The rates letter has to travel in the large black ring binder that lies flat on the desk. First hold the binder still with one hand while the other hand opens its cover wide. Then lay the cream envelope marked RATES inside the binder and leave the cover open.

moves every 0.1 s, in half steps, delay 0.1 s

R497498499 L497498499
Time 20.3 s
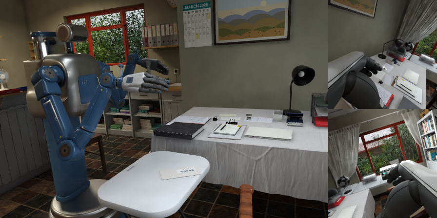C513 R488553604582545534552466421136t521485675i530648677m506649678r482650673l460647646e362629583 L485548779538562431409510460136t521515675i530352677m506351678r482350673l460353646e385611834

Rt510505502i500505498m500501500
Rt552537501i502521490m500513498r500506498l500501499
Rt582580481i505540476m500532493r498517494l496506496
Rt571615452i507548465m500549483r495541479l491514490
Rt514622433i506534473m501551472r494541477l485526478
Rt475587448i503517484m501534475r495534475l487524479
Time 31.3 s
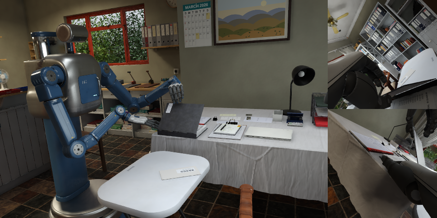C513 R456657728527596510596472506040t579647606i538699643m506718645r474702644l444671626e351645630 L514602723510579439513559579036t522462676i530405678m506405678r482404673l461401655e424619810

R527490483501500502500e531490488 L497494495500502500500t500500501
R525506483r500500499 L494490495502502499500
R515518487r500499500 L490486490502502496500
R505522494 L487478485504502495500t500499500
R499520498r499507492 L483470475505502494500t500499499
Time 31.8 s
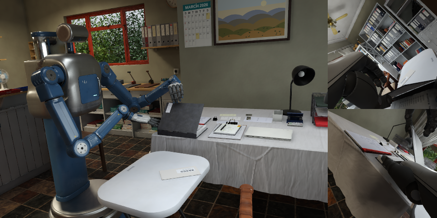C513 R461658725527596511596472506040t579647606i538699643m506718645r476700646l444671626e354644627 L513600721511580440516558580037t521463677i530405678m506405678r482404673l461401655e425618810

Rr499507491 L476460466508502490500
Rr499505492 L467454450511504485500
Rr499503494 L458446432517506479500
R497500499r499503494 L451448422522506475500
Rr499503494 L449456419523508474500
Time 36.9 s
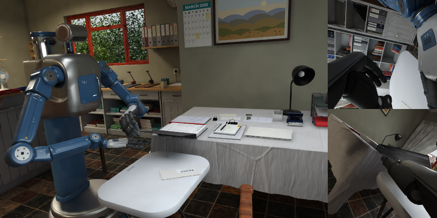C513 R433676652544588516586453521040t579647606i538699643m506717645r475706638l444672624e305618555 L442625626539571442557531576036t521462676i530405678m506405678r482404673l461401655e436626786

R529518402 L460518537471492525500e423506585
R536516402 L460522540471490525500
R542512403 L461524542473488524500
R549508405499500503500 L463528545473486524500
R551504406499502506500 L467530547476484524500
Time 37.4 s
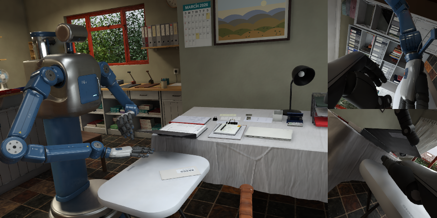C513 R443681627543589516586454521040t579647606i538699643m506717645r475706638l444672624e307608545 L433630635530563428539561569036t521462676i530405678m506405678r482404673l461401655e416625807

R558498408499502506500 L474534550476482524500
R559498410499502506500e556452458 L479536551477482523500
R565492411500502507500 L486542554480480524500
R567490414500502510500 L495546552480478524500
R571486419500502510500e570448471 L505550553482476523500
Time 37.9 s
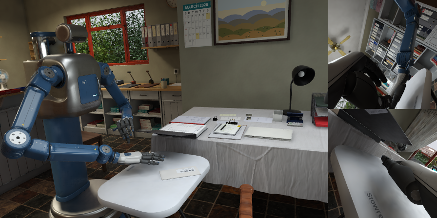C513 R459681604537591516589460520040t579647606i538699643m506717645r475706638l444672624e322595534 L429639647530554421512580559036t521462676i530405678m506405678r482404673l461401655e401619822

R568486423500502510500e567458480 L516554555484474523500
R567488432500502510500e569458484 L529562555486472522500
R563492437498502511500e573456486 L538568554488472521500
R551500450500500510500e565462492 L544566545490474517500
R535512463498500508500e554474497 L542562536493478515500
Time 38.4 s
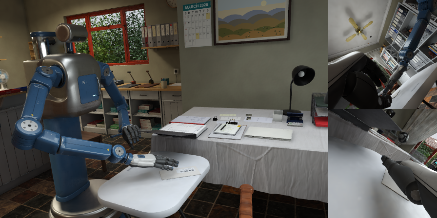C513 R476680586528595516593469520040t579647606i538699643m506717645r475706638l444672624e340583530 L438655660537550422483586547036t521462676i530405678m506405678r482404673l461401655e393617827

R516518481e533490502 L532552524497486509500
R505516494 L520542515499490503500
R498508501 L510522508
hold
hold
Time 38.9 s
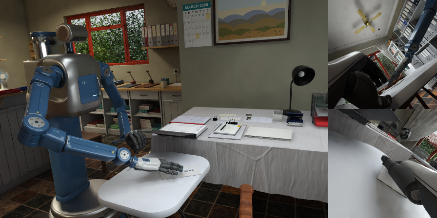C513 R478683584526595515594471520040t579647606i538699643m506717645r475706638l444672624e344582530 L443664664541550424476587544036t521462676i530405678m506405678r482404673l461401655e391619825

L498498501501500502500
hold
hold
hold
L501500502
R499498503
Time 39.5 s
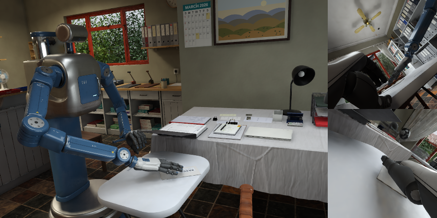C513 R478683584526595515594471520040t579647606i538699643m506717645r475706638l444672624e344582530 L443664664541551424475586544036t521462676i530405678m506405678r482404673l461401655e391619825

hold
hold
hold
R497500499
R497504499
R497508499500502500500
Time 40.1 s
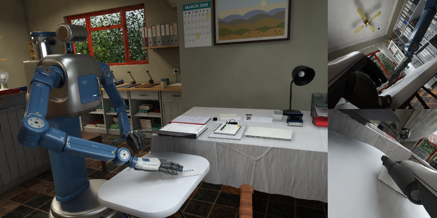C513 R478684584526595515594471520040t579647606i538699643m506717645r475706638l444672624e344583531 L443664664541551424476586544036t521462676i530405678m506405678r482404673l461401655e391619825

R498508501
R498508501
R498508501501500497500
R498510501
R498510501
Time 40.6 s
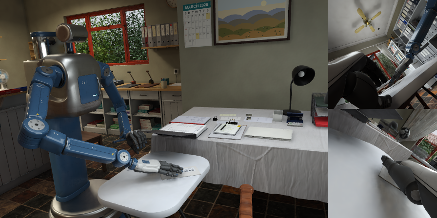C513 R478687584527595515594470519040t579647606i538699643m506717645r475706638l444672624e343586532 L443664664541551424475586544036t521462676i530405678m506405678r482404673l461401655e391619825

R500506500
R498508501
R498508501
R498510501i500504494
R498512501i500504494m500500501
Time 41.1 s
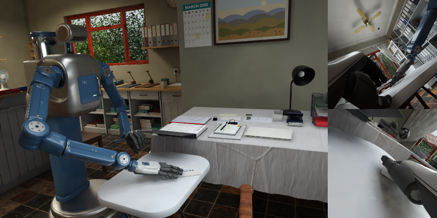C513 R478689584528595515593469519040t579647606i538701642m506718644r475706638l444672624e342588533 L443664664541551424476586544036t521462676i530405678m506405678r482404673l461401655e391619825

R498496501i500504494
Ri500504494
Ri500504494
Ri500500499m500500499
Rm500500499
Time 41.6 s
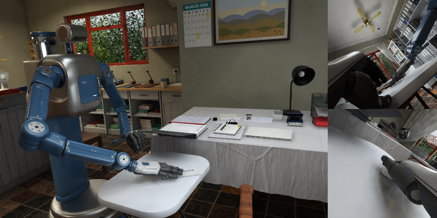C513 R478689584528595515593469519041t579647606i537701641m506718644r475706638l444672624e342588533 L443664664541551424475586544036t521462676i530405678m506405678r482404673l461401655e391619825

Ri500499500m500499500
R497502502i501504496
R497506502i501504494m500500501
R492508506499502503500i501504494
R485504513499504503500i501504494
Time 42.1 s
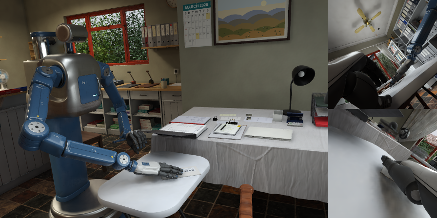C513 R478689584528595515593469518041t579647606i537702641m506719643r475707637l444672624e342589533 L443664664541551424476586544036t521462676i530405678m506405678r482404673l461401655e391619825

R472504527499508503500i501504494
R458504541498512504500i501504493m500499501
R444504556498516504500i502504493r500498502
R432506564499518503500i502505491m500498502r500498503
R428506567499520503500i502506490m500497503r501497504
